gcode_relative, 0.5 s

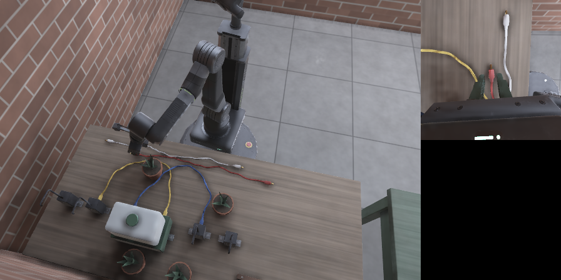R 478 -224 920, 9 -33 -94, -97 -24 0, 25. Base. Camera 860 277 1981, -45 -18 -88, -36 93 0

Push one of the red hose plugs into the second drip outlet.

G91 G1 X0.7 Y-4.6 Z-43.1 A0.0 B0.2 C-1.5 S24.6
